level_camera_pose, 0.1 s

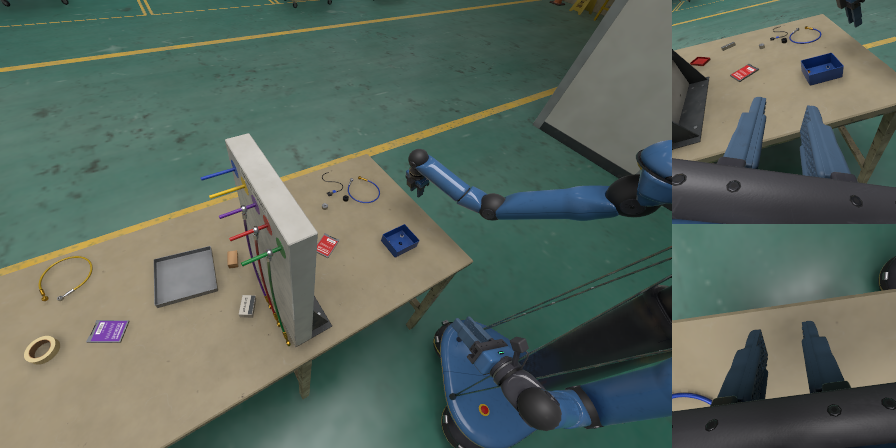R 439 928 967, 28 94 19, 55 0 -83, 34. L 397 751 294, -34 30 89, 92 32 25, 34. Base. Camera 1022, 6 78 63, 100 -8 0
R610732492528594519555500417034 L599688323466530589592532525034 B500500500

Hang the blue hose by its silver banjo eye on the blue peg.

B482463519
